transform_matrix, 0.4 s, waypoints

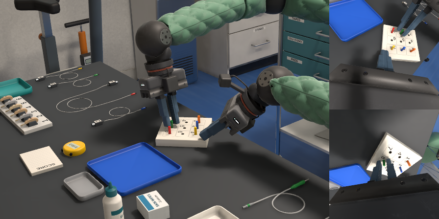R 668 -690 839, 3 26 -97, -99 12 0, 15. L 656 -580 835, 42 -65 -64, -84 -55 0, 0. Camera 1460 252 1437, -58 -70 -42, -75 65 -6
right matrix: -0.119 -0.993 0.029 0.668 -0.958 0.122 0.260 -0.690 -0.262 0.003 -0.965 0.839; gripper: 0.015
left matrix: 0.345 -0.838 0.423 0.656 -0.534 -0.546 -0.645 -0.580 0.771 -0.003 -0.636 0.835; gripper: 0.000

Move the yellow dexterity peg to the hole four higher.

right matrix: -0.117 -0.993 0.034 0.668 -0.960 0.122 0.253 -0.683 -0.256 -0.003 -0.967 0.859
left matrix: 0.349 -0.838 0.420 0.657 -0.541 -0.546 -0.640 -0.580 0.765 -0.003 -0.644 0.831
